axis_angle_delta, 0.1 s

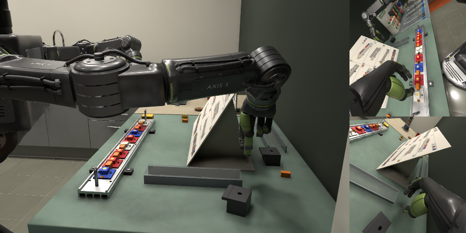R 612 -320 112, -2 -1 -100, 39 92 -2, 26, tips 15 26 124, 24 67 125, 6 67 125, -10 40 66, -21 39 60. L 399 192 134, -1 2 -100, -15 99 2, 26, tips 15 -27 125, 24 -67 125, 6 -68 126, -10 -40 66, -21 -39 59. Base. Camera 306 -889 368, 22 94 -28, 97 -22 0

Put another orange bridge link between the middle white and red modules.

right position: 2.1 -1.2 -0.8; rotation: -0.14 -0.05 -0.99 4.9; gripper: 2.6; thumb: 0.1 -0.1 0.0; index: 0.0 0.0 0.1; middle: 0.0 0.1 0.0; little: 0.0 0.0 0.0
left position: 0.0 0.0 0.0; rotation: -0.15 0.99 0.04 0.1; gripper: 2.5; thumb: 0.0 0.0 0.0; index: 0.0 0.0 0.0; middle: 0.0 0.0 0.0; ring: 0.0 0.0 0.0; little: 0.0 0.0 0.0
base: 0.0 0.0 0.0
